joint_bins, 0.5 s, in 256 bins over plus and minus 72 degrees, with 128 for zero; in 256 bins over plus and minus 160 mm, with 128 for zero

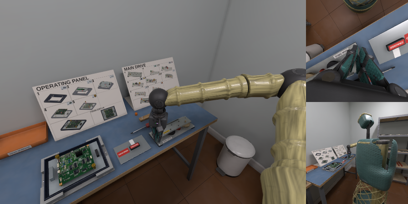R joints 108 57 68 129 94 79 -78, 568 -211 54, -1 0 -100, 54 84 0, 8. Torso joints 590. Base. Head -20 35. Camera 133 -30 605, 77 -27 -58, -33 -94 0

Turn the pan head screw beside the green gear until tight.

129 125 126 125 129 126 225 0 129 128 128 128 128 128
